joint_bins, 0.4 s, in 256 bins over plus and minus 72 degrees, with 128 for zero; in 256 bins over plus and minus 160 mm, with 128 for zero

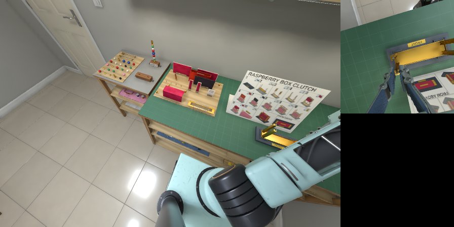R joints 40 64 -6 47 1 74 -44, 489 -461 130, -13 0 -99, 0 100 0, 13. Torso joints 399. Base. Camera -18 163 720, 48 21 -85, 40 -91 0

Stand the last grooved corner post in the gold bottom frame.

128 128 128 128 128 128 128 52 128 128 128 128
